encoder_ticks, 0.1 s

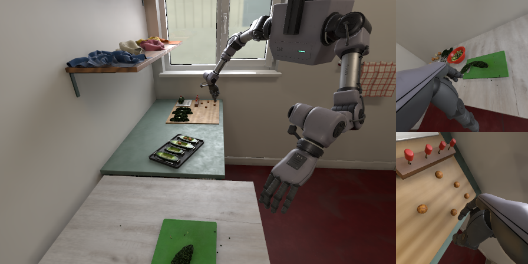R joints -54 70 77 72 -57 106, 28 -692 73, -11 47 -87, -56 -76 -34, 20, tips 15 22 124, 23 71 126, 5 44 74, -11 40 66, -27 38 60. L joints 23 24 88 24 -74 -1, 592 424 239, 0 0 -100, -100 0 0, 96, tips 15 12 123, 26 -105 124, 5 -106 125, -16 -106 122, -40 -102 103. Torso joints 585. Base. Camera 1002 683 674, -44 -76 -47, -86 51 -3
1432,2840,2928,2864,1404,3249,20,15,22,124,23,71,126,5,44,74,-11,40,66,-27,38,60,2309,2317,3051,2320,1204,2039,96,15,12,123,26,-105,124,5,-106,125,-16,-106,122,-40,-102,103,585,0,0,2048

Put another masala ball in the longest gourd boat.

1450,2812,2886,2797,1379,3409,20,15,23,124,23,70,126,5,44,74,-11,40,66,-27,38,60,2309,2317,3051,2319,1204,2039,96,15,12,123,26,-105,124,5,-106,125,-16,-106,122,-40,-102,103,585,0,0,2048
